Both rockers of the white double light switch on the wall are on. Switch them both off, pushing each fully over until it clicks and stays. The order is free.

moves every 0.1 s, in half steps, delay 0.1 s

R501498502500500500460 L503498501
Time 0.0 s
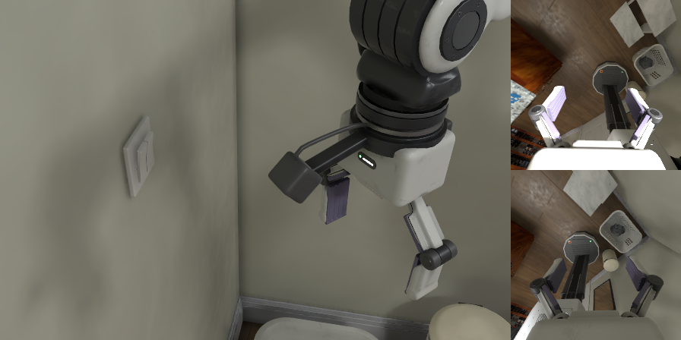C538 R526589338500600500443500582096e589513381 L596590236500600500443500582096e659513279

R497504514499504506460
R489512534496512515460
R480524560494520526460 L502500503
R470530584493524532460
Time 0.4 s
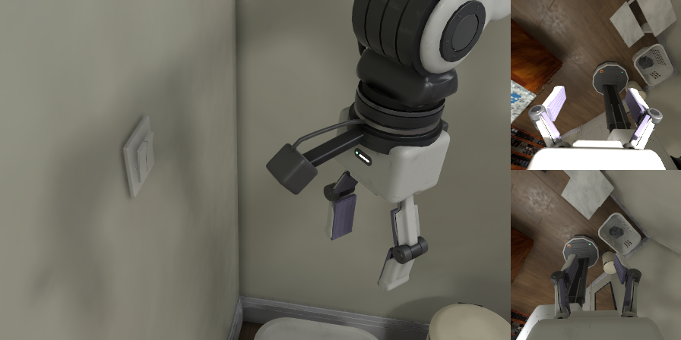C538 R523591343492600498449497586046e590511387 L596590235500600501443500582096e659513279

R464536600495526535468
R458540609493526536500
R456542610493526536500
R454542609493526536500
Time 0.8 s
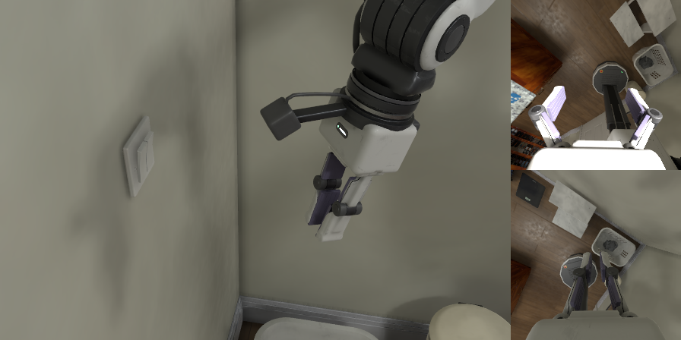C538 R516599363470595497465492593014e587510407 L597590236500600500443500582096e659513279

R454540606495526535500
R451540606495526535500 L503498501
R447538604494528538500
R443536604494528538500
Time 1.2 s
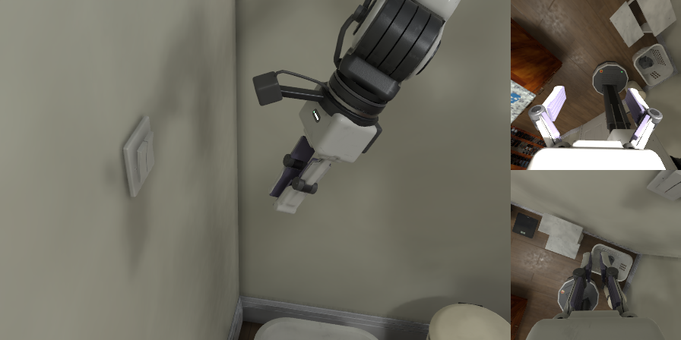C538 R506607382449586499483491598014e579518433 L596590236500600500443500582096e659514279

R436534602494528538500
R430532599494528538500
R424528591494528538500
R420522581494530538500
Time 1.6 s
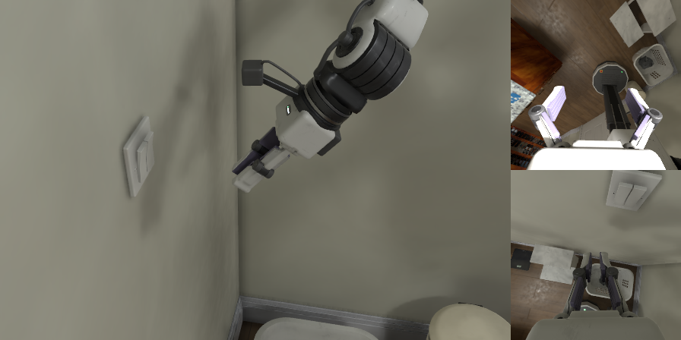C538 R493614401431572505502495600014e570538456 L596590236500600500443500582096e659514279

R423516565495528535500
R431508547496524529500
R445502530497516521500
R462498516
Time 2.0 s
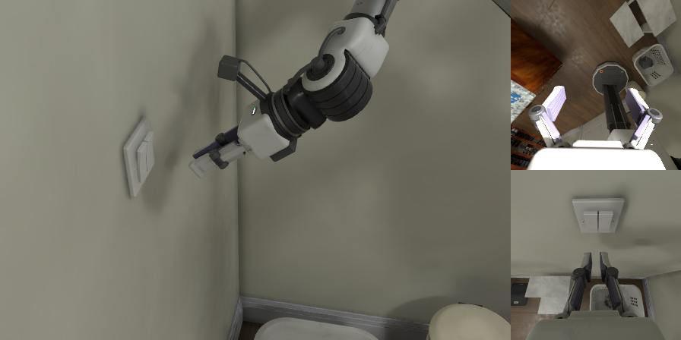C538 R479617410421559514517500599014e564548459 L596590236500600500443500582096e659514279

R480496509
hold
hold
hold
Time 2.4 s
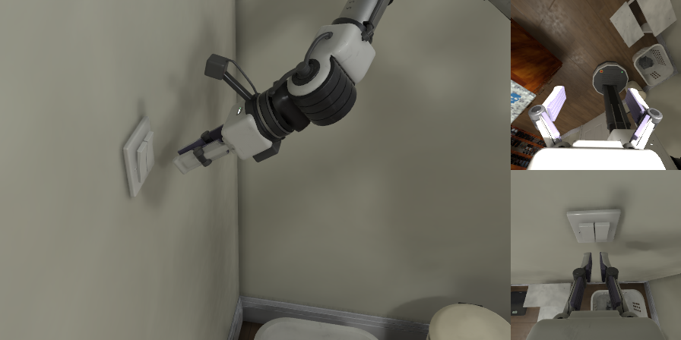C538 R476617412420558514518500598014e563548458 L596590236500600500443500582096e659513279

R503498501501500502500
hold
hold
R488492501
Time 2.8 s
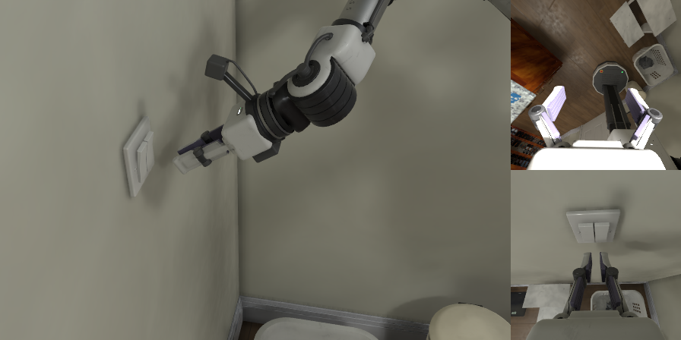C538 R476617412419557515518500598014e563548458 L596590236500600500443500582096e659514279

R473488504
R463484503
R466486504
R471488503
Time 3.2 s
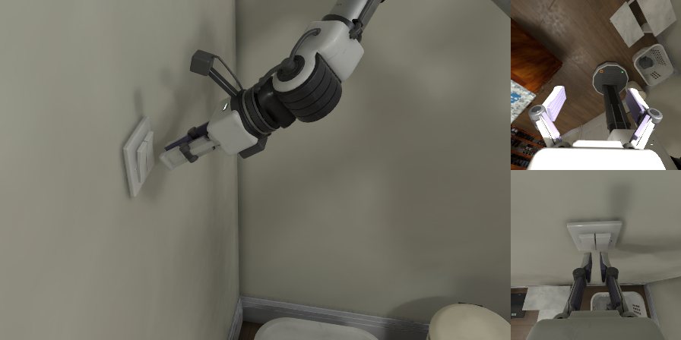C538 R470615412419557515518500598014e562546454 L596590236500600500443500582096e659513279

R476492504
R481496504
R483496504
R482498505
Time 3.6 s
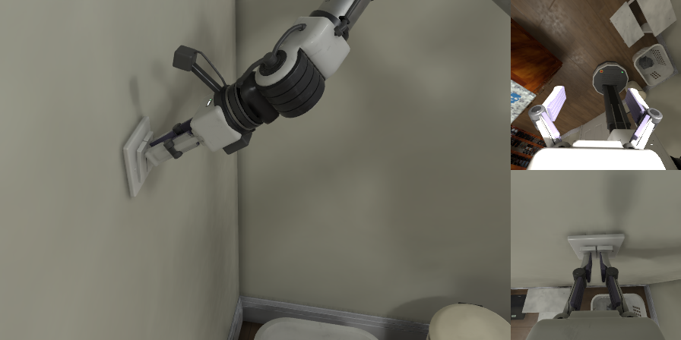C538 R466615413420558515518500598014e561545452 L597590236500600500443500582096e659513279

R479498505
hold
hold
R512500499
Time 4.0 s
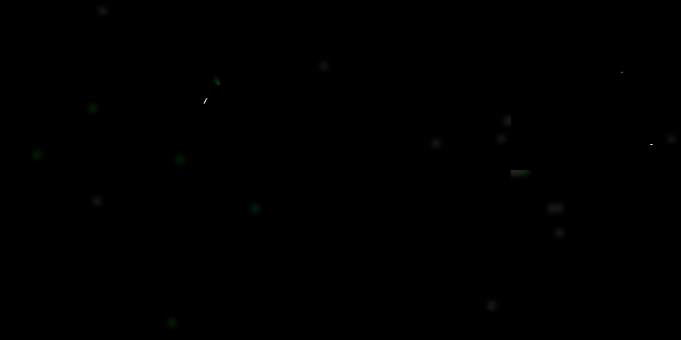C538 R465614413420558515518500598014e560545450 L597590236500600500443500582096e659514279

R542500493499500503540
R577502489500500500540
R601496484500500500540
R605492484500500500540
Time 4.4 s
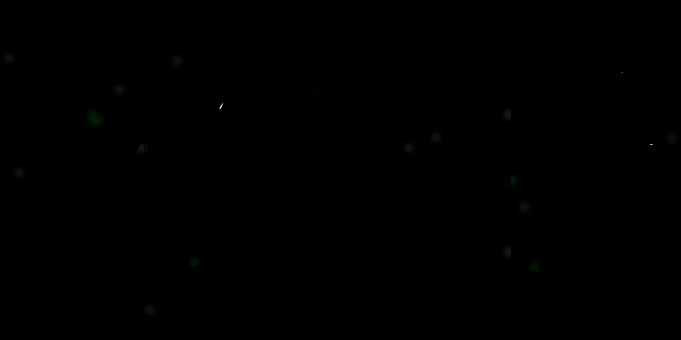C538 R473615411420558515518500598044e562546455 L595590236501600500443500582096e659514279

R594494485500500500540
R567498488500500500526 L503500498
R543502492
R521502495
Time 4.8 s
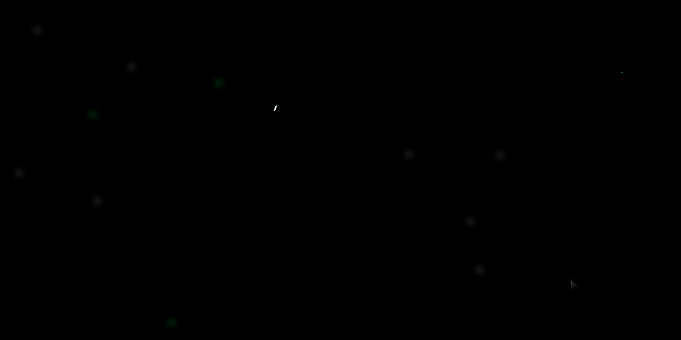C538 R489614408419557514518500598096e567548462 L597590236500600500443500582096e659514279

R512498499
L506498501
hold
hold
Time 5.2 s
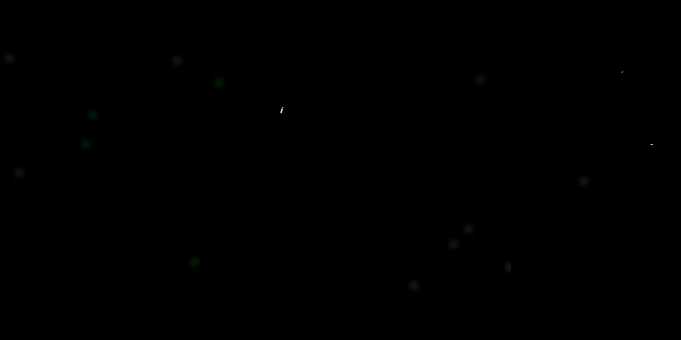C538 R490614408419557515518500598096e567548463 L596590236500600500443500582096e659514279

hold
hold
R504498499
hold
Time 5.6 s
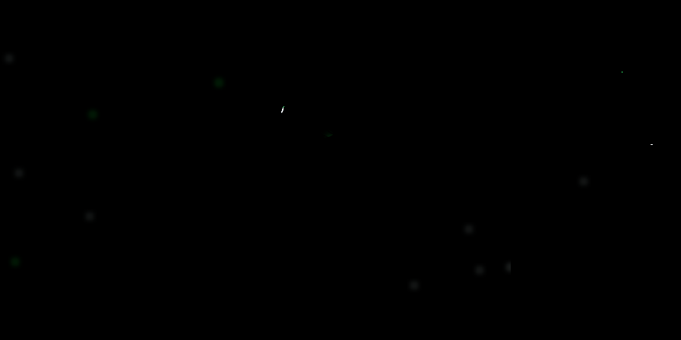C538 R490615408419557515518500598096e567548463 L596590236500600500443500582096e659514279

hold
hold
hold
hold
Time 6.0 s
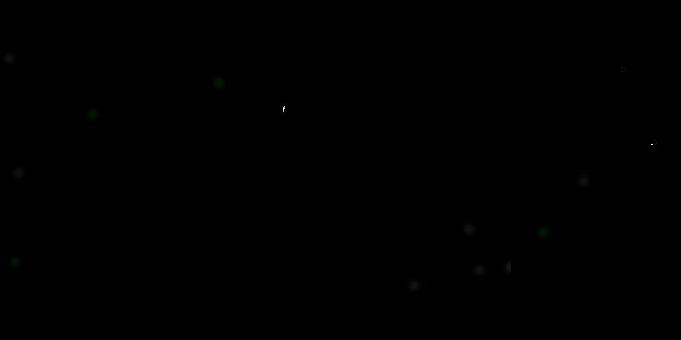C538 R490614408419557515518500598096e567548463 L596590236500600500443500582096e659514279

hold
hold
hold
hold
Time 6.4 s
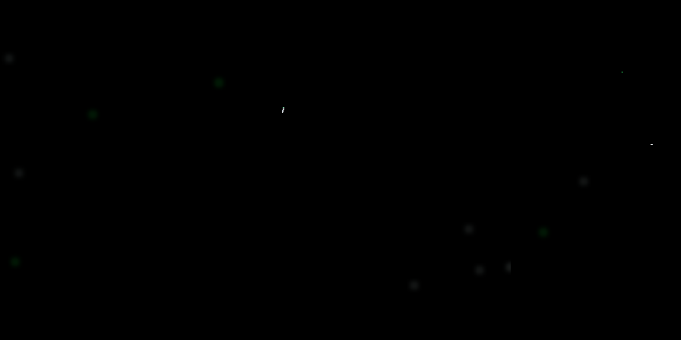C538 R490614408419557515518500598096e567548463 L596590236500600500443500582096e659514279

hold
hold
hold
hold
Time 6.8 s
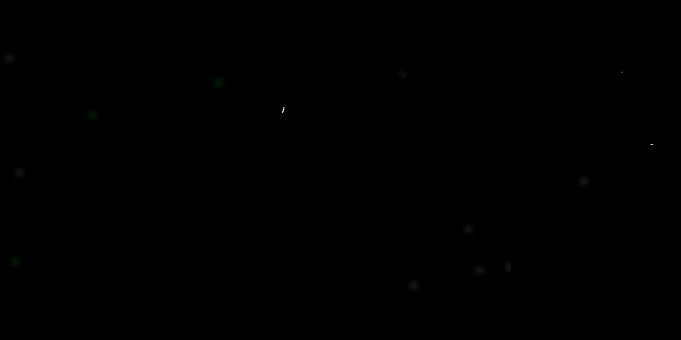C538 R490614408419557515518500598096e567548463 L596590236500600500443500582096e659514279

done
